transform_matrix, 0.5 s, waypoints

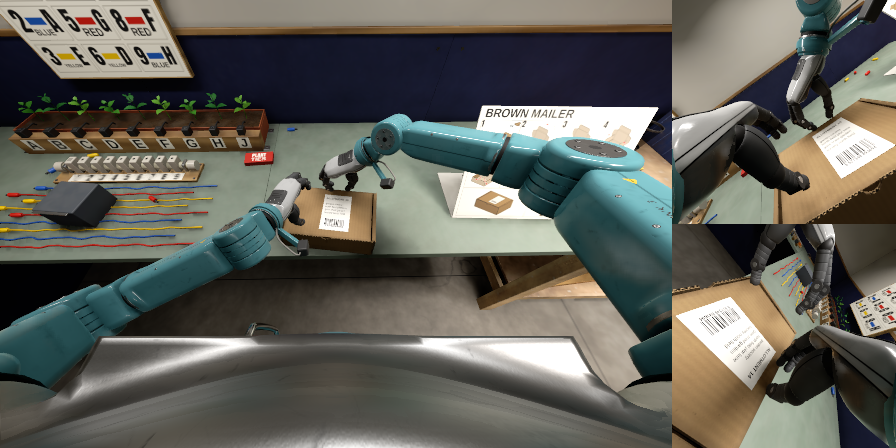R 524 -10 92, 21 -1 -98, 9 100 1, 31, tips 15 24 124, 21 70 126, 4 70 125. L 437 81 127, 43 -22 -88, -88 10 -46, 73, tips 15 -3 124, 21 -90 125, 4 -91 125. Base. Head 0 57. Camera 94 0 566, 54 0 -84, 0 -100 0
right matrix: -0.975 0.086 0.207 0.524 0.086 0.996 -0.007 -0.010 -0.207 0.011 -0.978 0.092; gripper: 0.031; thumb: 0.015 0.024 0.124; index: 0.021 0.070 0.126; middle: 0.004 0.070 0.125
left matrix: -0.189 -0.884 0.427 0.437 -0.970 0.101 -0.220 0.081 0.151 -0.456 -0.877 0.127; gripper: 0.073; thumb: 0.015 -0.003 0.124; index: 0.021 -0.090 0.125; middle: 0.004 -0.091 0.125
base: 0.000 0.000 0.000
head: 0.000 0.998

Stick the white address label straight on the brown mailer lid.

right matrix: -0.972 0.103 0.213 0.517 0.101 0.995 -0.023 -0.010 -0.214 -0.001 -0.977 0.101; gripper: 0.034; thumb: 0.016 0.024 0.124; index: 0.022 0.076 0.127
left matrix: -0.287 -0.953 0.097 0.453 -0.924 0.248 -0.292 0.097 0.255 -0.173 -0.951 0.123; middle: 0.004 -0.090 0.125
